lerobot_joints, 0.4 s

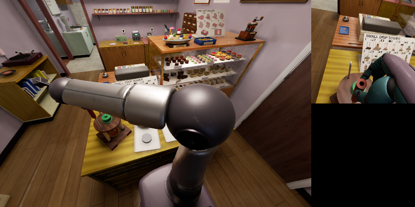R joints -41 9 8 90 -38 53 96, 469 345 410, 17 37 -91, 92 -39 1, 7, tips 15 31 124, 16 62 125, 6 45 63, -10 43 56, -22 42 51. Torso joints 705. Base. Camera 19 130 774, 68 -22 -70, -30 -95 0
{"j1.pos": -41.1, "j2.pos": 8.6, "j3.pos": 8.3, "j4.pos": 90.3, "j5.pos": -38.4, "j6.pos": 53.2, "j7.pos": 95.6, "grip.pos": 8, "thumb_x.pos": 15.4, "thumb_y.pos": 31.2, "thumb_z.pos": 124.0, "index_x.pos": 15.6, "index_y.pos": 61.9, "index_z.pos": 125.3, "middle_x.pos": 6.5, "middle_y.pos": 44.9, "middle_z.pos": 63.0, "ring_x.pos": -9.6, "ring_y.pos": 43.0, "ring_z.pos": 55.8, "little_x.pos": -21.8, "little_y.pos": 41.7, "little_z.pos": 50.6, "t1.pos": 705.1, "forward.pos": 0.0, "left.pos": 0.0, "turn_left.pos": 0.0}

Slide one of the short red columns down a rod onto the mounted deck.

{"j1.pos": -42.0, "j2.pos": 10.6, "j3.pos": 7.4, "j4.pos": 97.1, "j5.pos": -43.5, "j6.pos": 46.5, "j7.pos": 103.2, "grip.pos": 0, "thumb_x.pos": 16.3, "thumb_y.pos": 47.9, "thumb_z.pos": 118.8, "index_x.pos": 17.9, "index_y.pos": 45.5, "index_z.pos": 119.7, "middle_x.pos": 6.4, "middle_y.pos": 44.4, "middle_z.pos": 63.2, "ring_x.pos": -10.2, "ring_y.pos": 42.6, "ring_z.pos": 55.8, "little_x.pos": -21.5, "little_y.pos": 41.7, "little_z.pos": 50.5, "t1.pos": 705.1, "forward.pos": 0.0, "left.pos": -0.2, "turn_left.pos": 0.0}
